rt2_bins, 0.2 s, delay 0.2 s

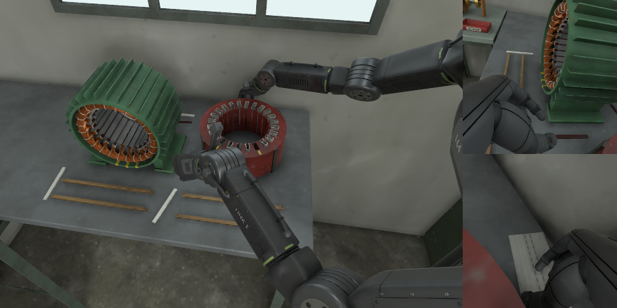R 599 -465 17, 11 33 -94, 64 -74 -19, 18, tips 13 18 105, 13 60 105, 5 37 62, -8 34 56, -17 33 50. L 634 -75 170, 16 -73 -66, -93 -34 16, 10, tips 12 -23 104, 13 -55 105, 5 -37 62, -8 -34 56, -18 -33 50. Base. Camera 395 378 742, 19 -64 -75, -96 -28 0

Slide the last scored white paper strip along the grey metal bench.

0 120 128 128 124 133 136 196 128 128 128 127 128 129 128 128 128 128 128 128 128 128 128 128 128 128 128 128 128 224 128 128 128 128 128 128 128 128 128 128 128 128 128 128 128 128 128 128
